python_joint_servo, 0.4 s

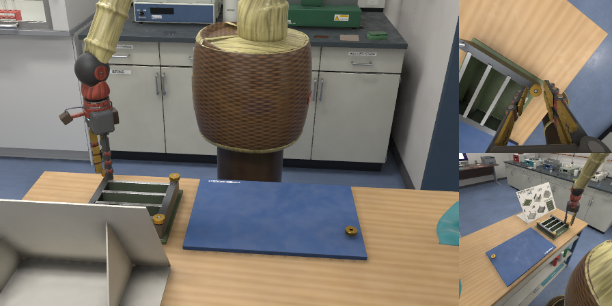R joints 118 39 36 75 0 30 -165, -255 -545 76, 0 1 -100, -74 68 1, 38. Torso joints 421. Base. Camera 407 -1542 749, -27 84 -48, 95 30 0
arm.servo_j([2.051, 0.682, 0.631, 1.303, -0.007, 0.528, -2.873])
arm.gripper.move(0.038)
torso.move(0.421)
base.move(0.000, 0.000, 0.000)

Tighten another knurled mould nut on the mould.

arm.servo_j([2.054, 0.685, 0.629, 1.299, 0.003, 0.532, -2.605])
arm.gripper.move(0.000)
